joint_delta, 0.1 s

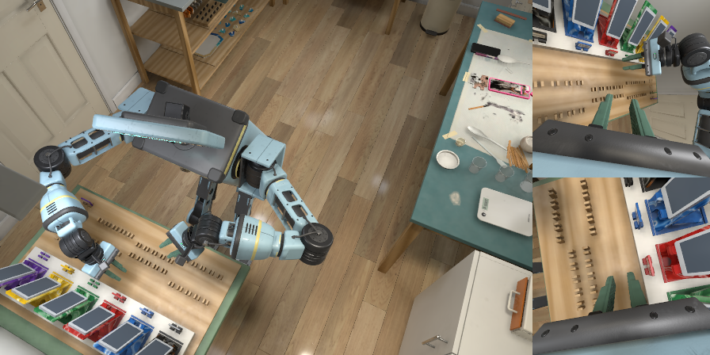R joints 127 27 -99 87 112 -65 -36, 557 -45 111, 0 41 -91, 100 1 0, 22. L joints 133 59 -84 130 100 -54 65, 442 110 247, 33 -64 -69, -29 -77 57, 30. Torso joints 396. Base. Camera 689 594 1417, -46 -24 -86, -44 90 -1

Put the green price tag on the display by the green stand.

R515593488585501500489500 L500500500500499500500500 B500500500
